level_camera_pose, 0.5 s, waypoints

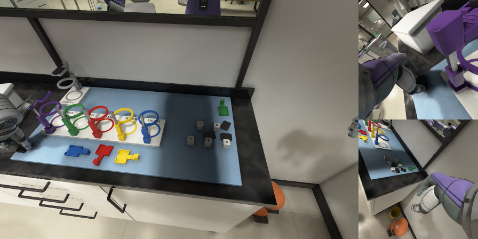R 402 296 200, 0 100 0, -45 0 89, 17, tips 15 25 125, 15 69 126, 6 44 74, -10 40 66. L -527 472 296, -1 100 0, 99 1 -15, 15, tips 15 -25 125, 16 -66 126, 6 -43 73, -10 -40 64. Base. Head 6 49. Camera 497, 0 75 66, 100 0 0
R601574300500600500455500589017t500500500i500500500m500500500r500500500 L368618324499600500599501485015t500500500i500500500m500500500r500500500 B500500500 E500500

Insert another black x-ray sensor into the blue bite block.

R601574300500600500455500589016 L371611324498600499597502476000t501492498i501507498m500500494r500499495 E500499
